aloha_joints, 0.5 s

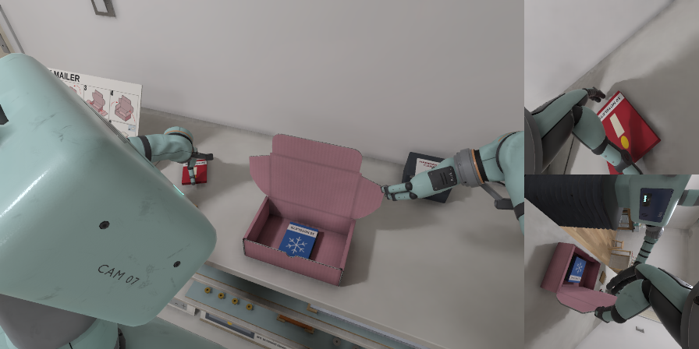R joints 59 63 -25 81 157 -105 -89, 549 -241 231, 50 51 -71, -71 70 0, 34, tips 13 16 105, 17 63 106, 3 63 105. L joints 69 54 -69 71 64 -71 95, 660 332 10, 1 1 -100, -87 -49 -1, 81, tips 13 27 92, 18 -106 93, 4 -108 92. Torso joints 214. Base. Camera 20 -184 691, 68 30 -67, 38 -92 -3
[1.209, 0.947, -1.211, 1.245, 1.113, -1.239, 1.658, 1.00, 0.013, 0.027, 0.092, 0.018, -0.106, 0.093, 0.004, -0.108, 0.092, 1.029, 1.104, -0.433, 1.421, 2.747, -1.833, -1.548, 0.43, 0.013, 0.016, 0.105, 0.017, 0.063, 0.106, 0.003, 0.063, 0.105, 0.214, 0.000, 0.000, 0.000]

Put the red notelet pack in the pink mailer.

[1.201, 0.938, -1.212, 1.234, 1.099, -1.226, 1.658, 1.00, 0.013, 0.018, 0.100, 0.018, -0.091, 0.103, 0.004, -0.093, 0.104, 1.030, 1.103, -0.434, 1.419, 2.748, -1.834, -1.548, 0.43, 0.013, 0.016, 0.105, 0.017, 0.063, 0.106, 0.003, 0.063, 0.105, 0.214, 0.000, 0.000, 0.000]
